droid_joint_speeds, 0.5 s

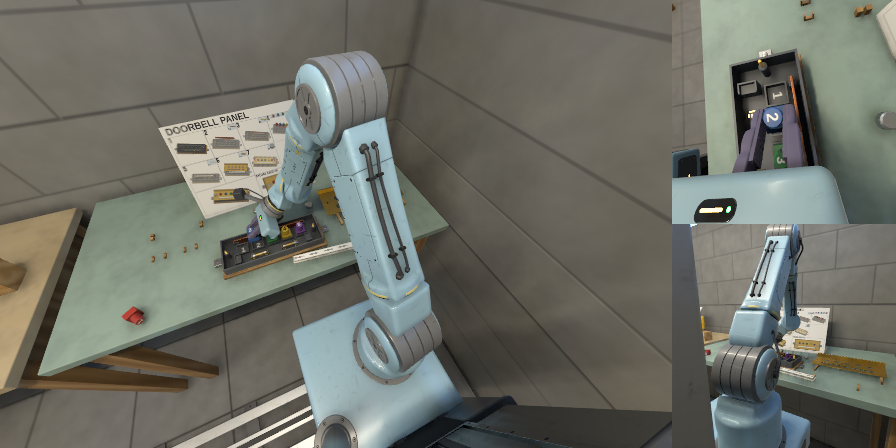R joints -8 30 6 124 66 54 20, 467 240 85, 2 77 -64, 100 -1 2, 19. Torso joints 475. Base. Camera 9 156 615, 57 -23 -79, -38 -93 0

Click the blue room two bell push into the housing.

[0.01, 0.05, 0.01, 0.01, 0.06, -0.02, -0.08, 0.86, 0.000, 0.000, 0.000, 0.000]
